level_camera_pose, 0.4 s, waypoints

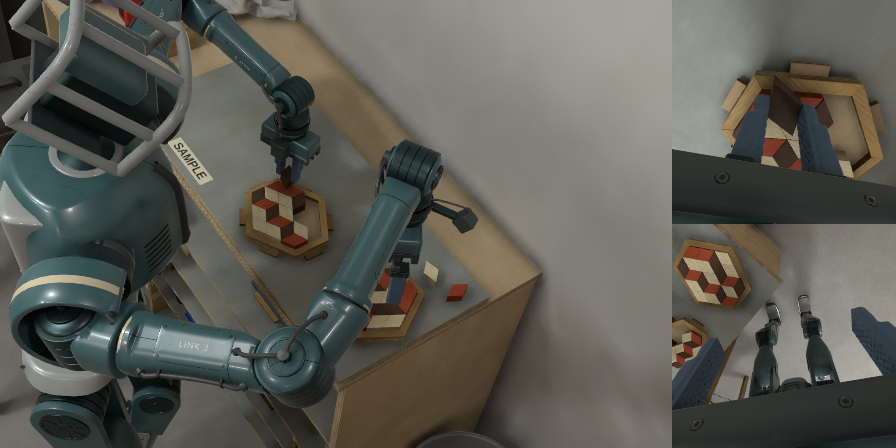R 179 1131 853, 0 100 0, -3 0 -100, 110. L 24 1447 1309, 0 100 1, 83 1 -55, 26. Base. Camera 1527, 6 77 63, 100 -8 0
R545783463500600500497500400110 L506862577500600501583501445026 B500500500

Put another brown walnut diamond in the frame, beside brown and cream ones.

L513863560499600501558501419021
